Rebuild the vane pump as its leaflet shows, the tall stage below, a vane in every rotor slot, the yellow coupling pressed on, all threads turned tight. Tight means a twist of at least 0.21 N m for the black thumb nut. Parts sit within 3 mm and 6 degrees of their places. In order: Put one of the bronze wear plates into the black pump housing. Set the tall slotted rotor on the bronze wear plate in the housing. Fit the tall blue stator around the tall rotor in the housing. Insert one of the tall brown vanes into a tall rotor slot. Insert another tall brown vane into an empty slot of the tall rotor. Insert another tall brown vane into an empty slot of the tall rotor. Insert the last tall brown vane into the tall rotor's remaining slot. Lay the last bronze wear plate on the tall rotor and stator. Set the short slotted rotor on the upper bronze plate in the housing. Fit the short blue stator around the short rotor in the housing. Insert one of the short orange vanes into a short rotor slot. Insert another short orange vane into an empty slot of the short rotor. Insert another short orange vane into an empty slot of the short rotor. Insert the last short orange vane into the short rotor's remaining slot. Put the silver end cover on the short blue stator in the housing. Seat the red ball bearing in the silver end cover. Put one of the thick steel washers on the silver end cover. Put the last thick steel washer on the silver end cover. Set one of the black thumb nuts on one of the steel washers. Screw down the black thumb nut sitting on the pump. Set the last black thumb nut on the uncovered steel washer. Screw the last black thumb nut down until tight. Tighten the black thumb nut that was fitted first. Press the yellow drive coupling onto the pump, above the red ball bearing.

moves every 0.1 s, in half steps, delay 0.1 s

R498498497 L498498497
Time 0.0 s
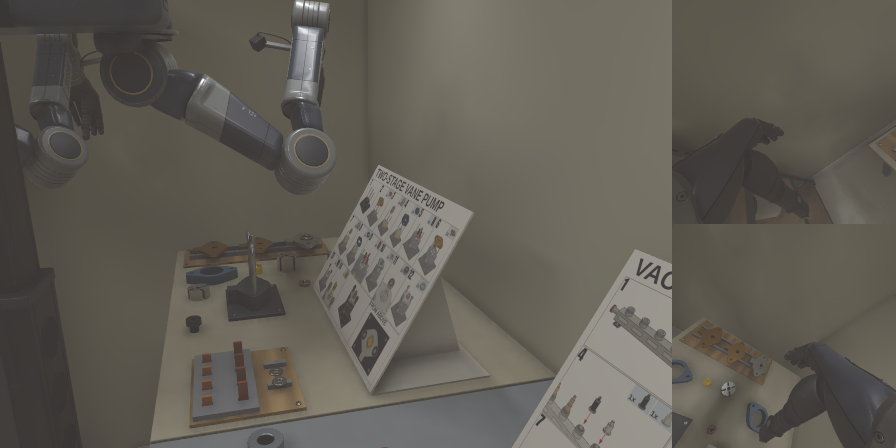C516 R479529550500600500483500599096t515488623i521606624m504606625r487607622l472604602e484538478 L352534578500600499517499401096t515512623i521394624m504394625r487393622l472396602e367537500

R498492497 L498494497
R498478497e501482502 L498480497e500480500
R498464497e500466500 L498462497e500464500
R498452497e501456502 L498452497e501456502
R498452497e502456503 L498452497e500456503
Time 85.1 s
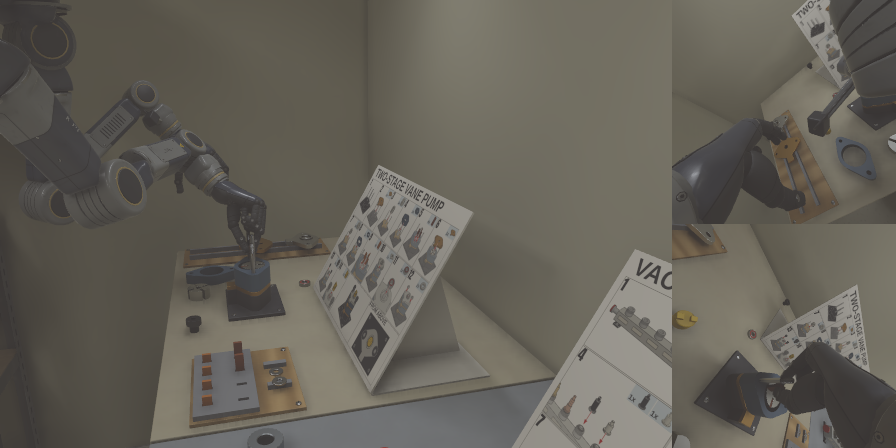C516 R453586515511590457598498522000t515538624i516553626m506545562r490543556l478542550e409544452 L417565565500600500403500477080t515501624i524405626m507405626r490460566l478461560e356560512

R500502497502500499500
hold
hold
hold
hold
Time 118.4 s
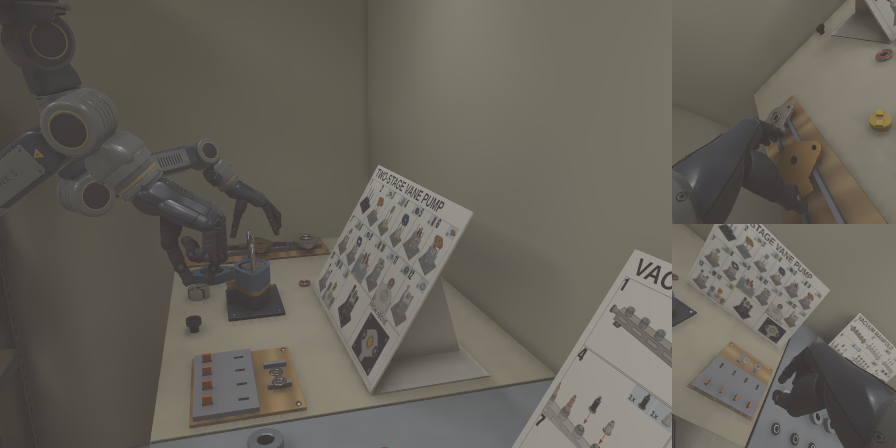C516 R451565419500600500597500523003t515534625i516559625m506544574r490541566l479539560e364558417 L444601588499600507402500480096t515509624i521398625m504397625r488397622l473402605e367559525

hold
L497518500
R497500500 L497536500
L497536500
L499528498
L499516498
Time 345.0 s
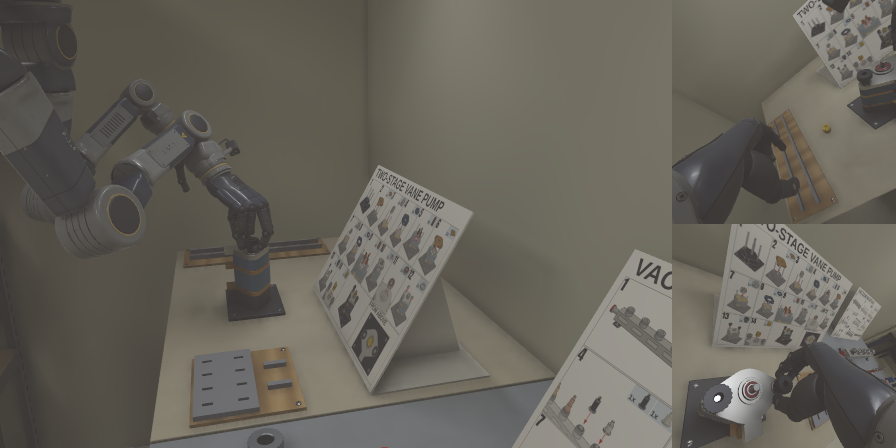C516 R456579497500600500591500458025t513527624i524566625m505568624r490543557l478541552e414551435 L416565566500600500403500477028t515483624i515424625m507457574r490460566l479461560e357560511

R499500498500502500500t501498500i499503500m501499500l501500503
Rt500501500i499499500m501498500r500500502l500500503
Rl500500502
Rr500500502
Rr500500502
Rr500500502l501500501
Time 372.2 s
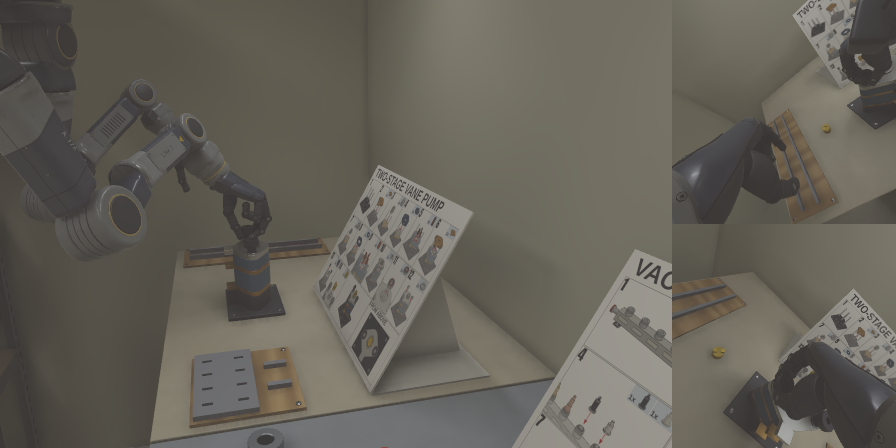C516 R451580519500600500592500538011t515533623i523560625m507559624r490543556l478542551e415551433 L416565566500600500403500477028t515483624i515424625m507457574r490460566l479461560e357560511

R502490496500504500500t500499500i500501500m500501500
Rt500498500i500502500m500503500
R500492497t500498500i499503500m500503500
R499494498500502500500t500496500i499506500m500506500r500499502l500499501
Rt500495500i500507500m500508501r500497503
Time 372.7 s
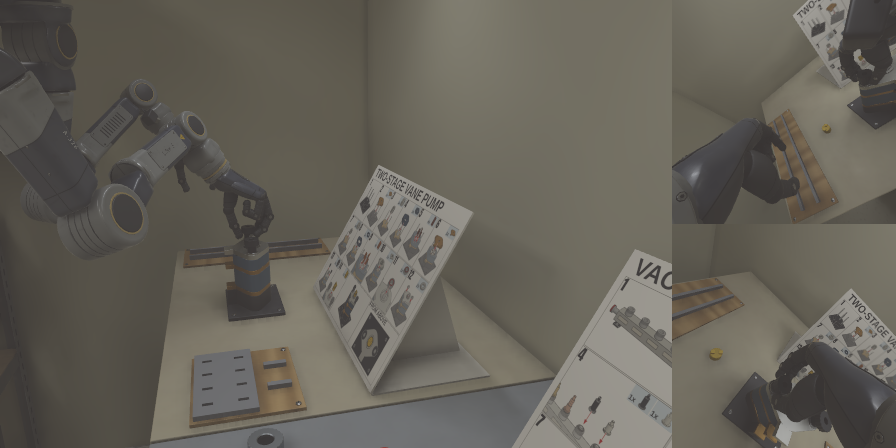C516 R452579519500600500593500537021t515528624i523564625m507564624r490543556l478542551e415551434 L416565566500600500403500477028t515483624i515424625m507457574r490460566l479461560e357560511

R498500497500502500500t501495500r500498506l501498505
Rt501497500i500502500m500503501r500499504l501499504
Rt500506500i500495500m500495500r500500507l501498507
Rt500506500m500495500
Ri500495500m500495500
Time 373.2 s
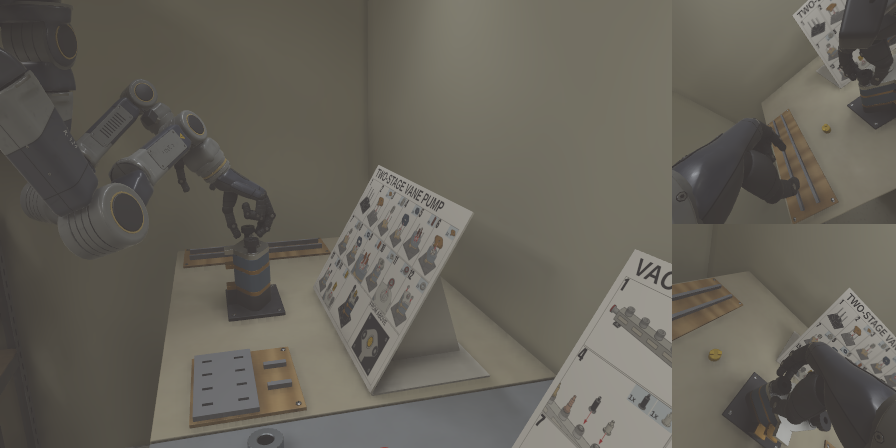C516 R452579519500600500594500535027t515526624i523568626m507568625r490540564l479539557e415550434 L416565566500600500403500477028t515483624i515424625m507457574r490460566l479461560e357560511

Rt500499500i500495500m500495500
Ri500495500m500495500
Ri500499500m500495500
Rt500505499i500496499m500497499
Rt502518495i499490497m499492496r500501498l500501498
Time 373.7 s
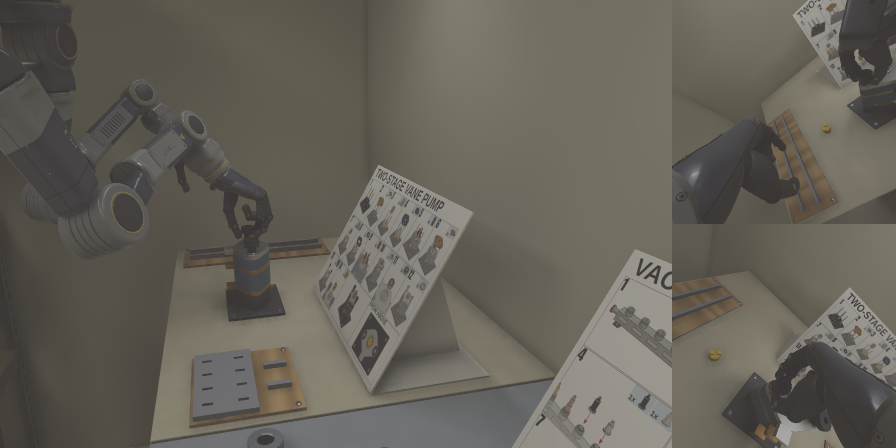C516 R452579519500600500594500535021t515526624i524563626m507561626r490540566l479539559e415550434 L416565566500600500403500477028t515483624i515424625m507457574r490460566l479461560e357560511

Rt503530489i498484494m499487493r500500497l501500497
Rt504531487i497483493m499485492r500500497l501500497
R499494498502508499500t504530488i496482493m499486493r500500497l501500497
R499492498502522499500r500500497
R499490498500534500500r500500497l500500498
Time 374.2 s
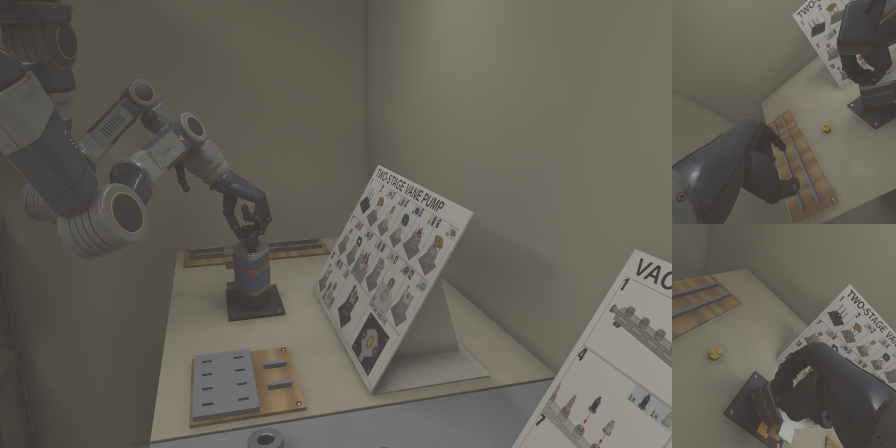C516 R451580518500600500595500531012t514533623i524560625m506558624r490540562l479539555e415551434 L416565566500600500403500477028t515483624i515424625m507457574r490460566l479461560e357560511

R500490497500540500500r500500497l500500498
R500490497500542497500
R500490497500542497500t508528488m500488494r500501497l500501498
R500490497500542500500
R500490497500542500500t511528488
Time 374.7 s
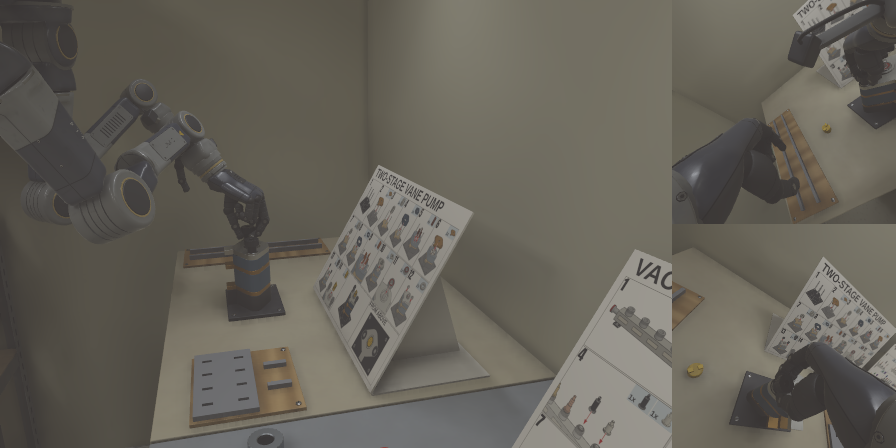C516 R451580519500600500600500493010t509533623i523559625m506557624r490541558l479540552e415547443 L416565566500600500403500477028t515483624i515424625m507457574r490460566l479461560e357560511

R500490497502542499500
R500490497502542499500t514528488r499501499l500501499
R499490498499534498500
Rt517528488r500501499
hold
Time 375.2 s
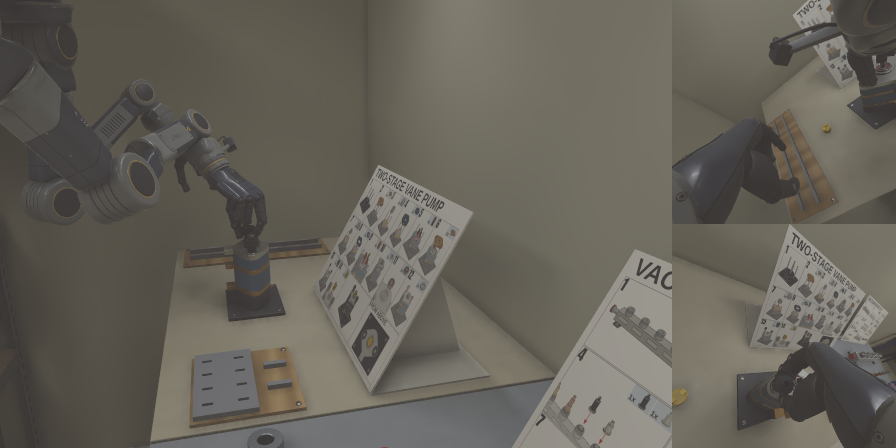C516 R451581518500600499592500460008t506534622i523559625m506556623r490542556l478541551e414542452 L416565566500600500403500477028t515483624i515424625m507457574r490460566l479461560e357560511

Rt518527488i497483493m499490495r500502499l500501500
R500488500
Rt518528488m499492496
R501490502502500499500
Rt518528488i498481492m500494497
R499498498500500500500
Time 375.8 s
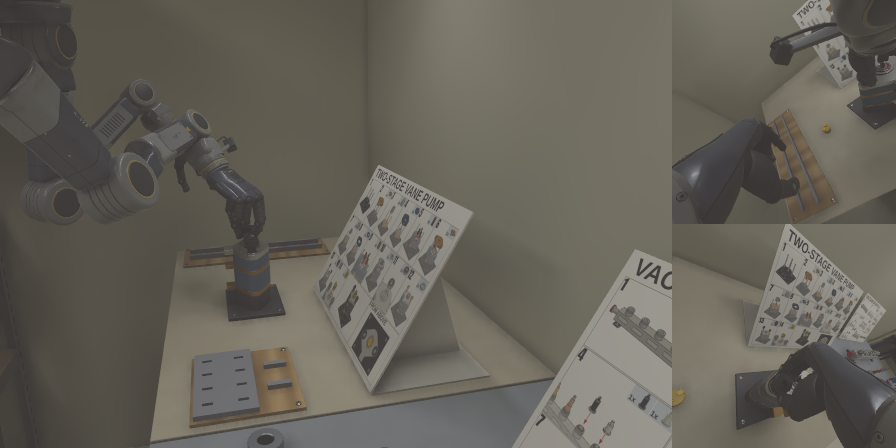C516 R451580518500600499592500460007t509534622i522560625m505553623r490543556l478542551e414542452 L416565565500600500403500477028t515483624i515424625m507457574r490460566l479461560e357560511

hold
hold
Rt517527487i495480491m500497498
Rt514525490i496481492
R502494503t508512496i498491497m500499499
R504490505502502499500t500499500i501500500m499500500
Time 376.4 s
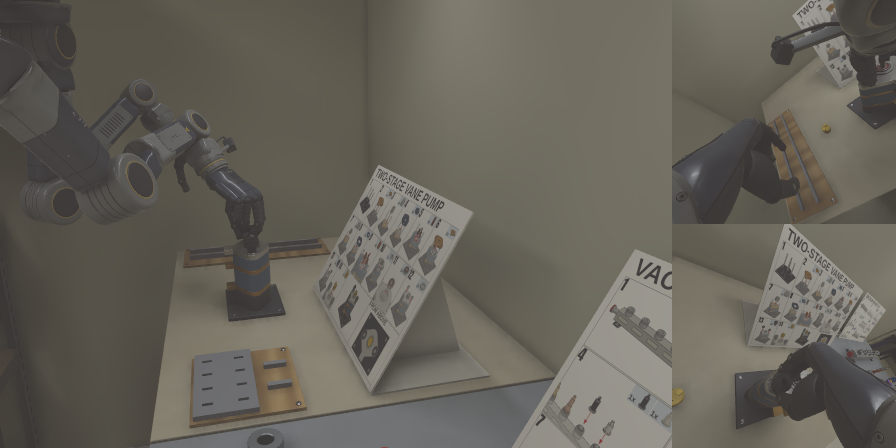C516 R451581517500600499591500459006t511535622i525560625m506552622r490543556l478542551e414543452 L416565565500600500403500477028t515483624i515424625m507457574r490460566l479461560e357560512

R503490508t500498500i500502500m500502500
Rt501498500i500503500m500503500
R501492504500500500500t503498500i500504500m501503500
Rt504492500i500509499m501513500r500499502l500499501
Rt506491501i499508500m501516501r500498506l501498505
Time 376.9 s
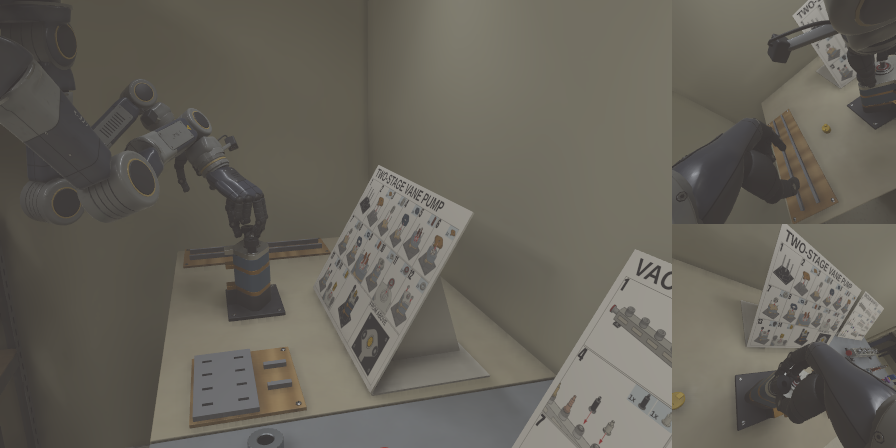C516 R451580518500600500591500458018t509529623i525565625m506558624r490543556l478542551e414542453 L416565565500600500403500477028t515483624i515424625m507457574r490460566l479461560e357560512

R498496501500500500500t506491501m501516500r500498504l500499503
Rt503497501m500507501r500497504l501499505
R496502495t501501501m500500501r500498504l501499504
R496502495500474500500
R499500496500436500500l500500502
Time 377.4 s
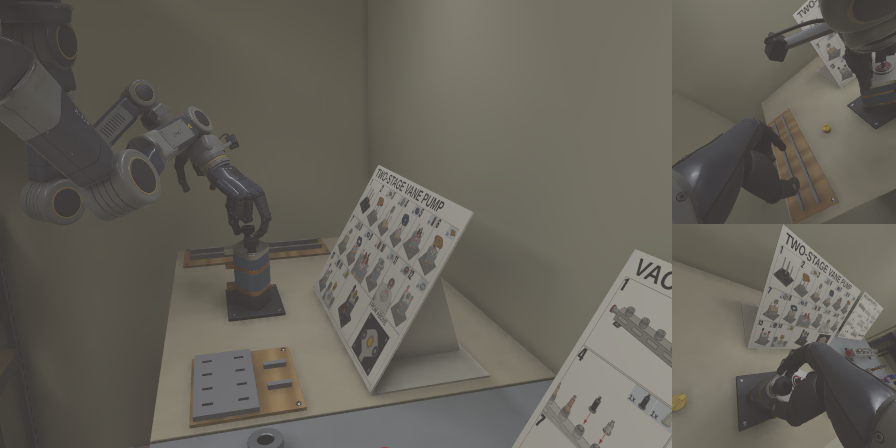C516 R451579519500600500592500460036t515521624i524572625m507573625r490539563l479539558e414541454 L416565566500600500403500477028t515483624i515424625m507457574r490460566l479461560e357560511

R499500496500416500500r500500502
R498500497501414502500l500500501
R498500497501416502500r500501501
R498498497502418499500r500501501
R497498500502418499500e502514446
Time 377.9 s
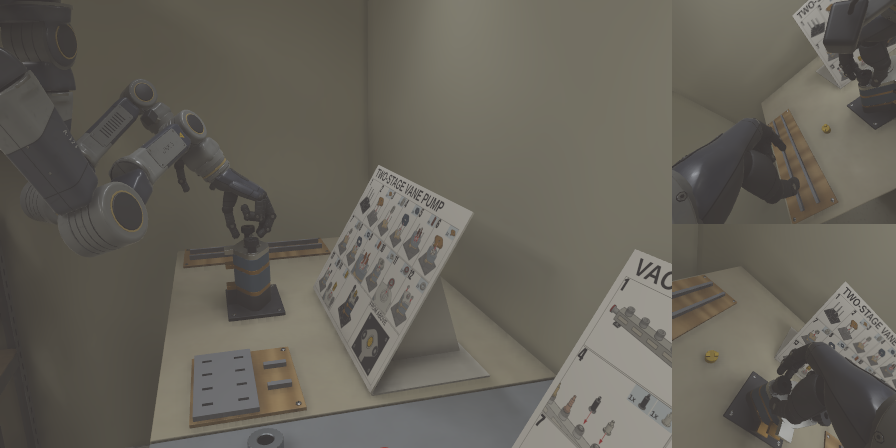C516 R451579518499600500593501536035t515522625i524572625m507572625r490540565l479539559e414550436 L416565565500600500403500477028t515483624i515424625m507457574r490460566l479461560e357560511

R499500498500418500500
R500500497500418500500
R498498497501418502500
R499498498503442500500
R500498497502476499500
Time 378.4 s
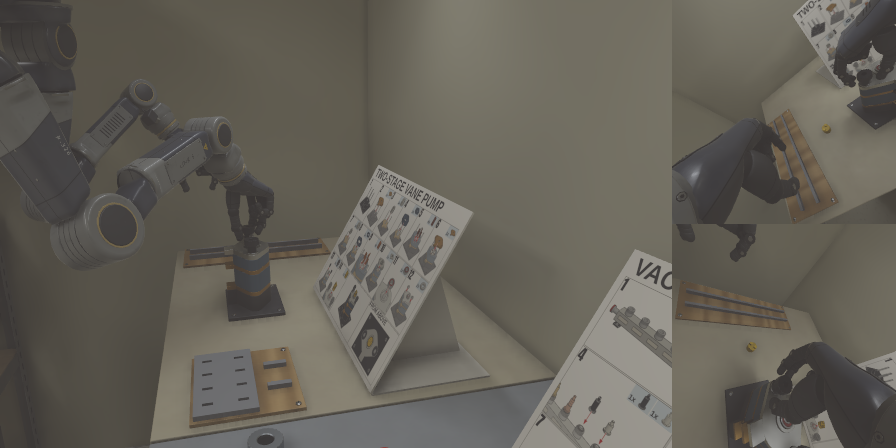C516 R451579519500600500539500592035t515522625i524572625m507572625r490540566l479539559e417551424 L416565565500600500403500477028t515483624i515424625m507457574r490460566l479461560e357560512

R498500497
Rt500502500i500498500m500498500
Rt500506500i500495500m500495500
Ri500495500m500495500
Rt499505500i500495500m500495500
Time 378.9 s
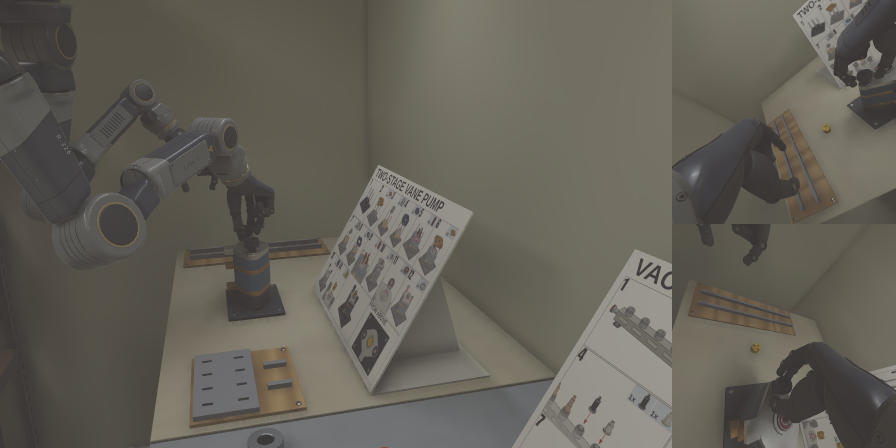C516 R451579519500600500537500593028t516526625i524568625m507569625r490540566l479539559e417551424 L416565565500600500403500477028t515483624i515424625m507457574r490460566l479461560e357560511

Rt499505500i500495500m500495500
Rt500505500i500495500m500495500
Rt500500499i500494500m500499500
Rt501510497i499495499m500495498r500500499
Rt502523492i498490496m499490495r500500497l500500498
Rt503532487i497486494m499485493l501500497
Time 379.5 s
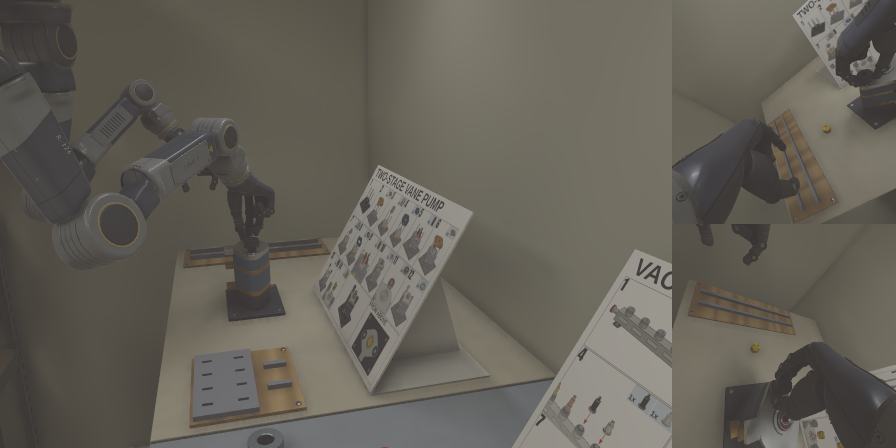C516 R451579519500600500537500593018t515530624i524562626m507563625r490540566l479539559e417551424 L416565566500600500403500477028t515483624i515424625m507457574r490460566l479461560e357560512

Rt503528489i498487495m499488494r500500497
R500494500500512500500t503528489i498486495m500488495r500500497l501501497
R500492500500530500500t503530487i498484494m499488494r500500497
R500492500502540499500r500500497l500500498
R501492502502542499500r500500497l500500498
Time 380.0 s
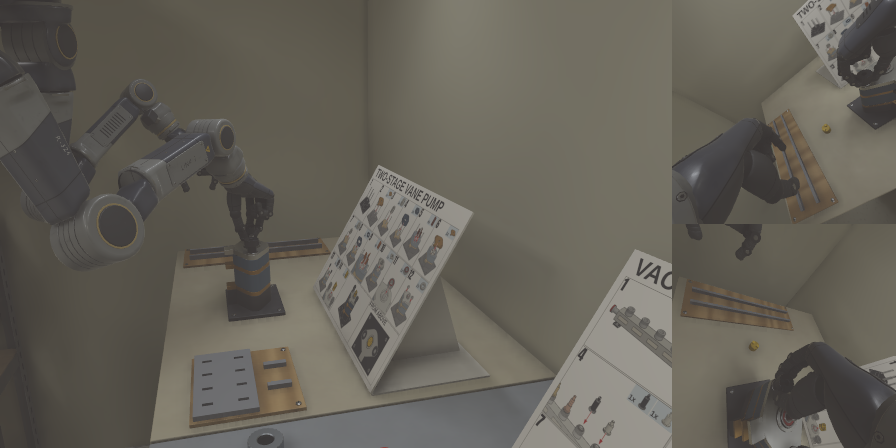C516 R451580518499600499547501588012t514534623i524561625m506560624r490540561l479540555e416552425 L416565565500600500403500477028t515483624i515424625m507457574r490460566l479461560e357560512

R503490500502542499500t506529487l500500498
R503490500502544499500
R504490499500544497500t510529487i496487495m501488495r500501498l500501498
R504490499500544497500
R503490498502544499500
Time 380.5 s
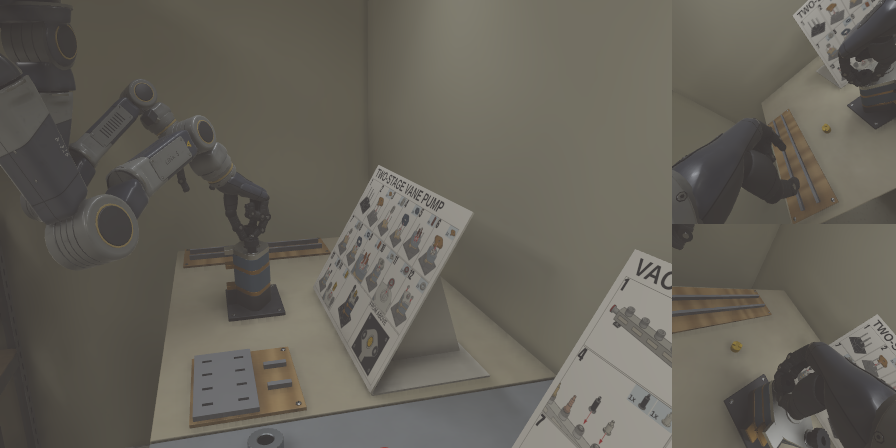C516 R451580519500600500577501563010t509535623i525559624m505560624r490540558l479540552e413553429 L416565566500600500403500477028t515483624i515424625m507457574r490460566l479461560e357560512

R503490498500544500500t514529487i496486494m499487494r499501499l500501499
R502490499500530500500
R500490500502514499500
Rt516529487i497485494m499490495r500502499
hold
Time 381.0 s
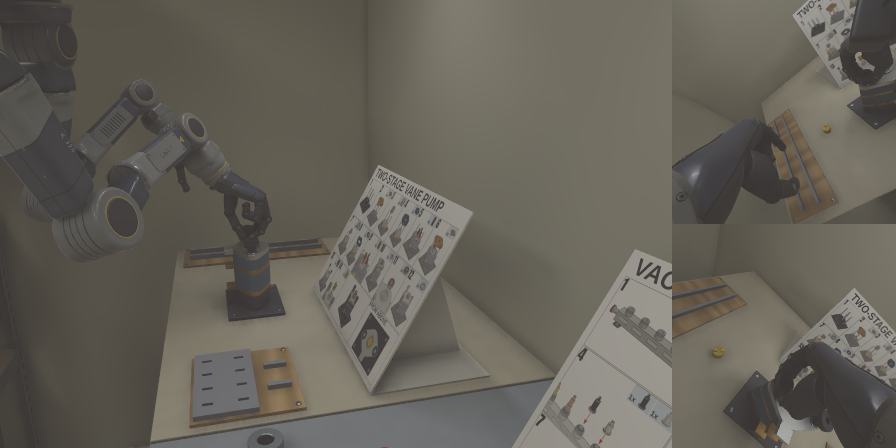C516 R451580518499600500593501538009t507535622i523560625m506558623r490542556l478542551e413551433 L416565566500600500403500477028t515483624i515424625m507457574r490460566l479461560e357560512

R498498497500500500500t518529487r500501500
hold
hold
Rt518529486i498483493m500491496
hold
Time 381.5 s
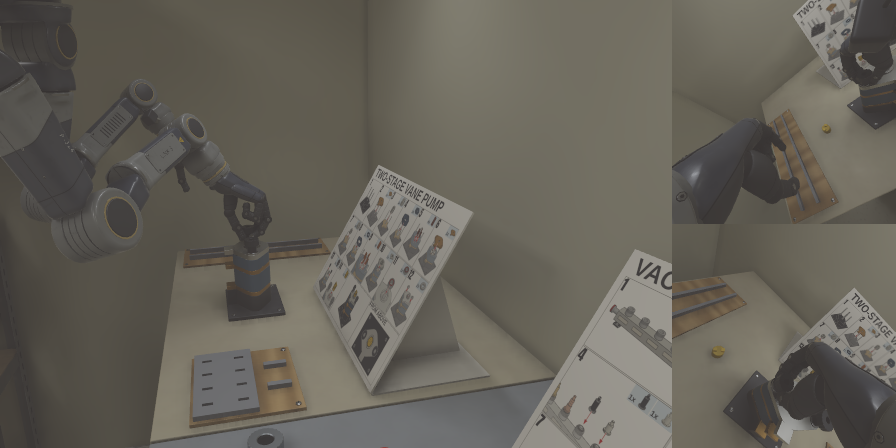C516 R451581518499600500592501539009t509536623i523560625m506558623r490543556l478542551e413552433 L416565565500600500403500477028t515483624i515424625m507457574r490460566l479461560e357560511

R498494501t510515495i498491497m500495498
R500490503502502499500t497498501i499501501m500502501
R501488504t496497500i499503500m500505501
R501488504500504500500t498496500i499503500m500505500
Rt500497500i499503500m500505500
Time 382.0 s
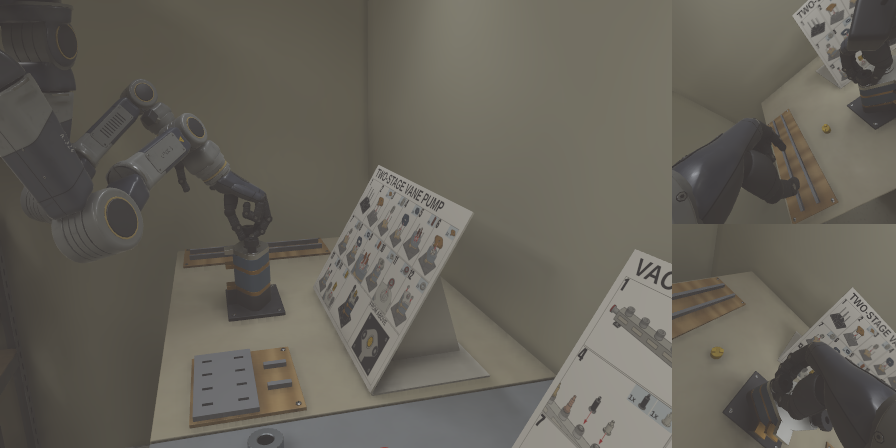C516 R451580518500600500593500537014t508532623i524562625m506560624r490543556l478542551e413552433 L416565565500600500403500477028t515483624i515424625m507457574r490460566l479461560e357560512

Rt503493500i499508500m500508500r500499502l500499501
R496496498499502498500t506490501i500511500m500512501r500500504l501497503
R498498497t508490500i500508500m500512501r500499504l500499504
R498500497500502500500t505495501i501502500m500504501r500498507l500499503
Rt502500500l500499505
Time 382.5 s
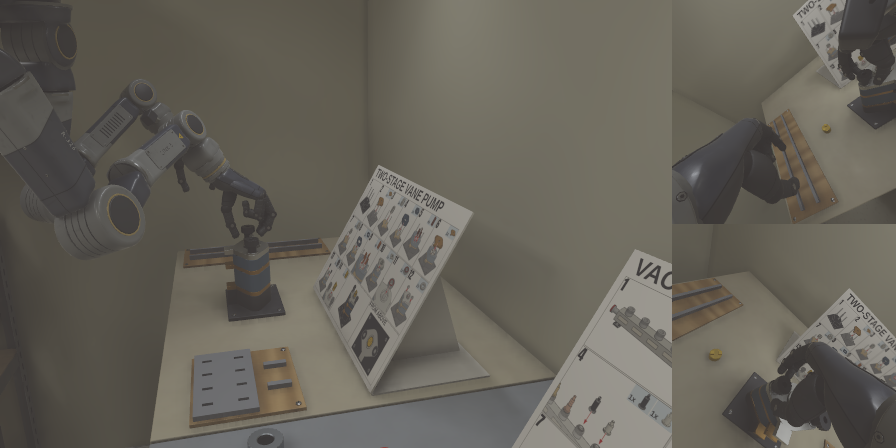C516 R451579519500600500594500535039t514520624i523573625m506574625r490542560l478540554e414551435 L416565566500600500403500477028t515483624i515424625m507457574r490460566l479461560e357560511

Ri500499500r500499504
Rr500500502l501500504
hold
R499500498r500500501 Li500499500m500500501
Lt500507501i502491501m499499512
Lt500517501i504484501m498485535
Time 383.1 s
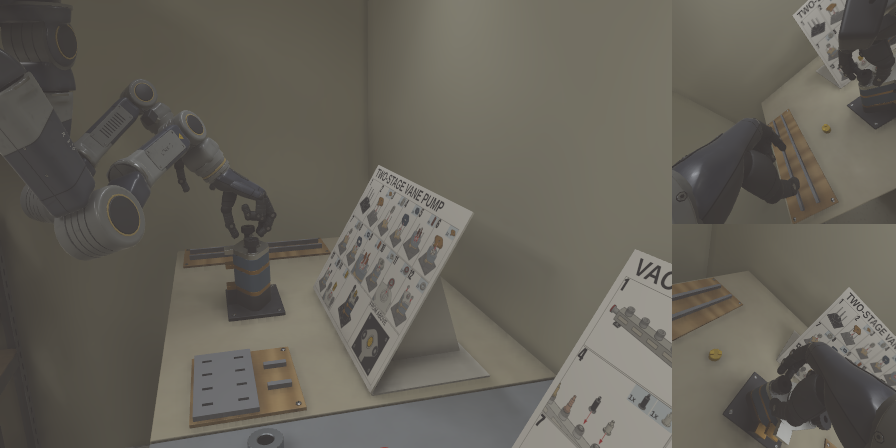C516 R451579519500600500594500535036t515521624i523572625m506573625r490540566l479539559e414551434 L416565566500600500403500477028t515483624i515423625m507457574r490460566l479461560e357560512

Lt500525499i505476499m499463546
Lt501522498i506480498m501443536
Li505487498m502453516
Lm501472502
hold
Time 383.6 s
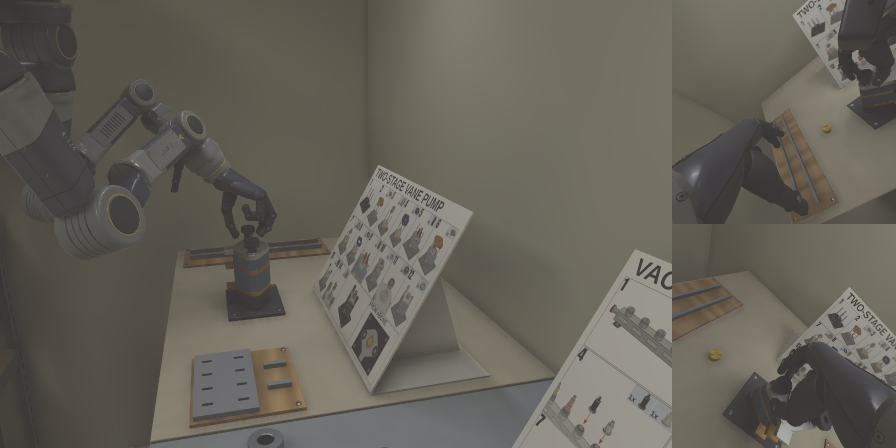C516 R451579519500600500594500535036t515521624i523572625m506573625r490540566l479539560e414551435 L416565566500600500403500477096t515511623i523394624m506400626r490460566l479461560e357560512

hold
hold
R498458497 L525526486t500494501i500505501m500506500
R498424491 L553554474t500491501i500509501m500510500
R499436463 L563564470t500492501i500513501m500513501
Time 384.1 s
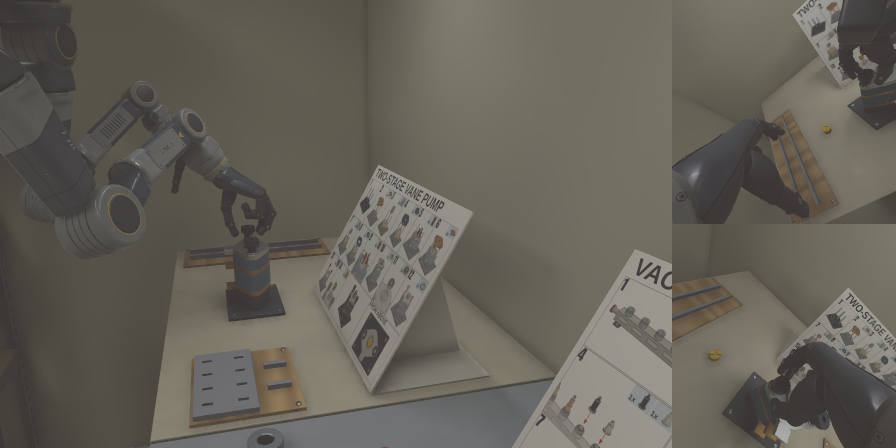C516 R451576519500600500594500535036t515521624i523572625m506573625r490540566l479539560e414550435 L419567565500600500403500477096t515511623i523395625m506396625r490460566l479461560e357560510

R498464428500502500500 L564566469t499491500i500508500m500508500
R497484407500504500500 L564564469t499487500i500512500m500511500
R498494398500504500500 L563564470t500496500i500501500m500501500
R498498398498504501500 L563564470t500491500i500505500m500505500r500500498l500499498
R498498398498504501500 L561566471i500506500m500506500r501500500l500499500
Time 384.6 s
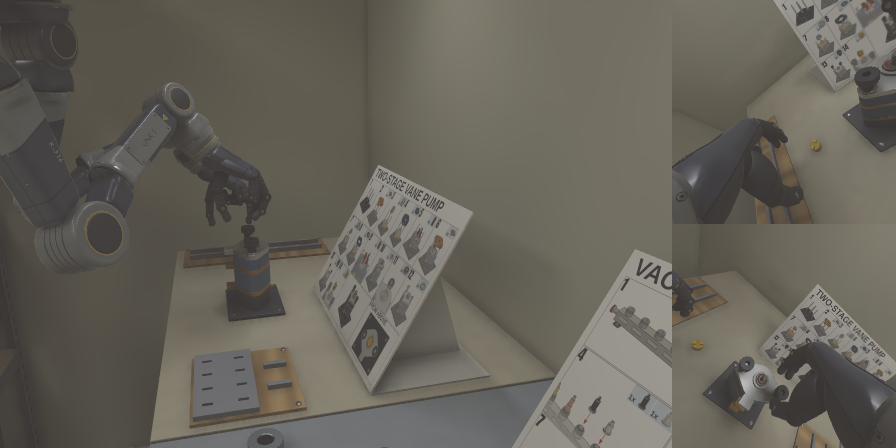C516 R451566500500600501594500533036t515521624i523572625m506573625r490540566l479539560e408555425 L436586557499600500403499477067t515495624i523412626m506412625r490460566l479461560e354559508

R498500398500504500500 L551572478t500488500i500511500m500512500r500500501l500500501
R498500398499504498500 L538572484t500489500i500511500m500512500r500500501
R496498400497504500500 L519544488t500498500i500501500m500501500
R496498400498504501500 L505514496t500494499i500503499m500502499r500500498l500500498
R498498398500504500500 Lt500498500i500504500m500504500r500500499l500500499
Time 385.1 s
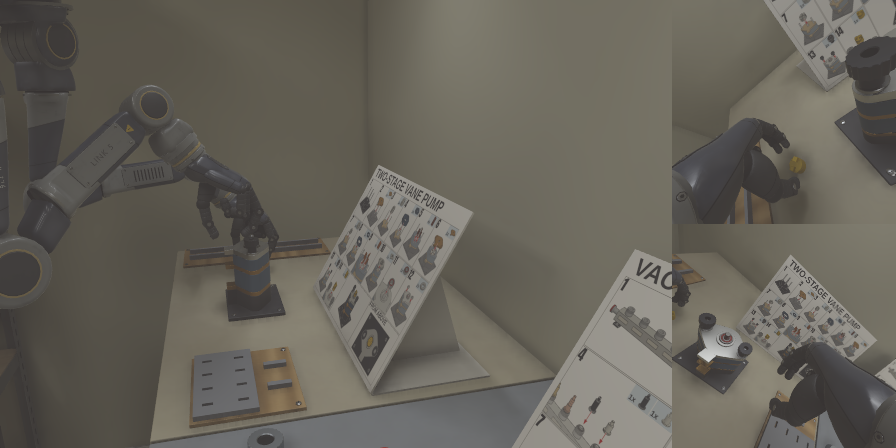C516 R451566472500600500596500529036t515521624i523572625m506573625r490540566l479539560e387560413 L449603552500600500403500477045t515483624i523422626m506423625r490460566l479461560e354560512

R498498398499504498500 Lt500497500m500505500r500500501
R496498400499504498500 L499498498i501500500m500500501r500500501l500500501
R496498400498504501500 Lt500492499i500503499m500502499r500500499l500500499
R498498401498504501500 Lt500499500i500502500m500501500r500500499l501500500
R498498401500504500500 Lt500494499i500505500m500505499r500500499l501500499
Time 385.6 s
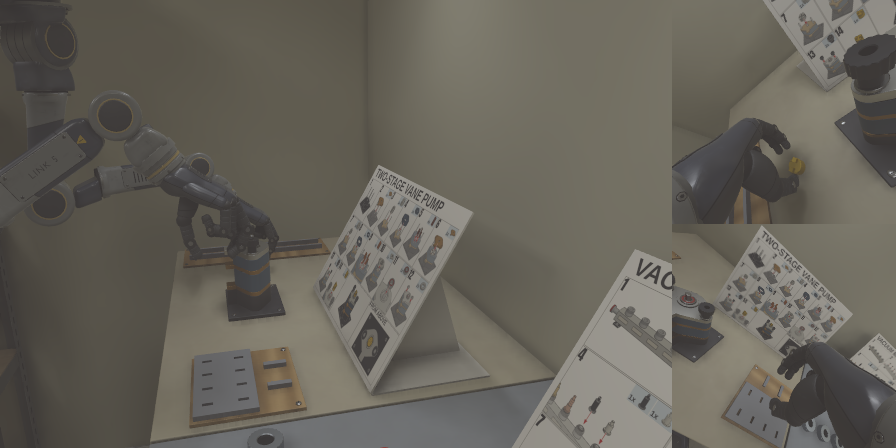C516 R451565443500600500597500526036t515521624i523572625m506573625r490540566l479539560e367558413 L449603552500600500403500477038t515479624i524426625m506425625r490460566l478461559e354560512

R498498398500504500500 Lt500503501i500500501m500500501r500500501l500500501
R498498406499504498500 Li500499500l500500501
R498498444 Li500498500
R497500482 Lt500502500m500499500
hold
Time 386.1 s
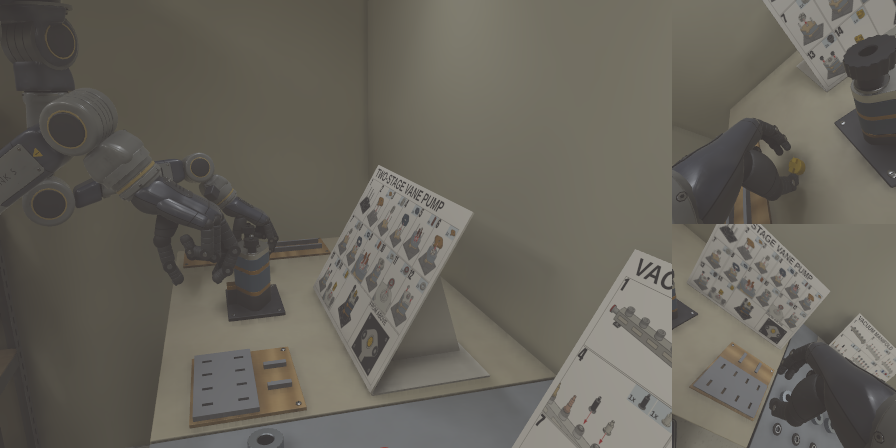C516 R451565419500600500597499523036t515521624i523572625m506573625r490540566l479539560e363557419 L449603552500600501403500477036t515479625i524427625m506427626r490460566l479461559e354560512

hold
hold
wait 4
R498498501
hold
hold
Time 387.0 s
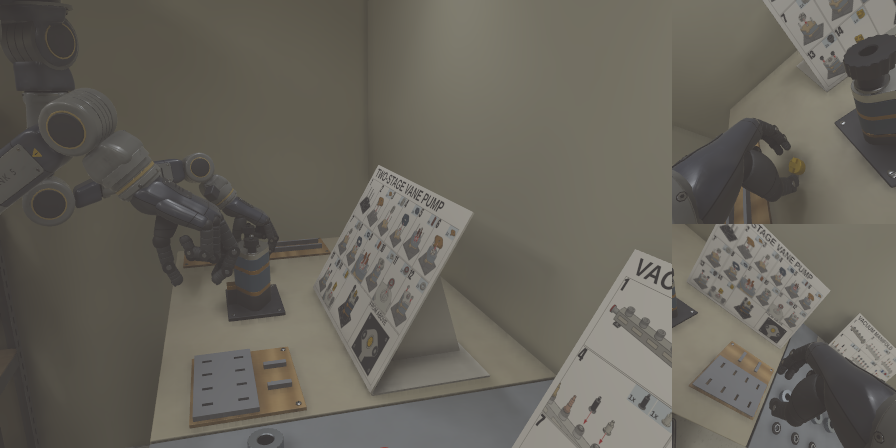C516 R451565420500600500597500523036t515521624i523572625m506573625r490540566l479539560e363557419 L449603552500600501403500477038t515480625i524427625m506426626r490460566l479461560e354560512

hold
L497518500
L497534502
L498534501
L498526501499500498500
